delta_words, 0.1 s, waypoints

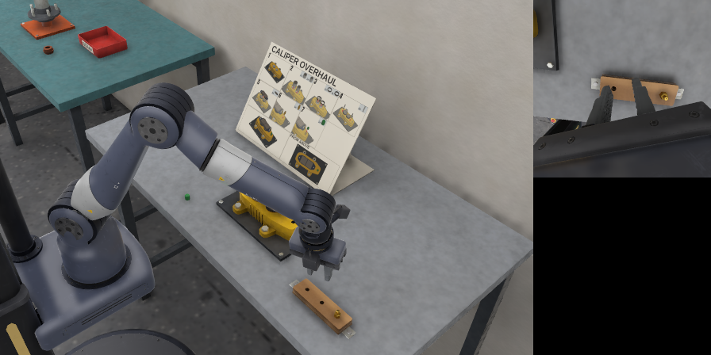R 118 961 815, 11 98 15, 89 -3 -45, 31. Base. Camera 1043, 0 64 76, 100 0 0

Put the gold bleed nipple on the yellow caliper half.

R right 22 down 8 near 43 tipnear 6 ccw 4 tipleft 4 B500500500
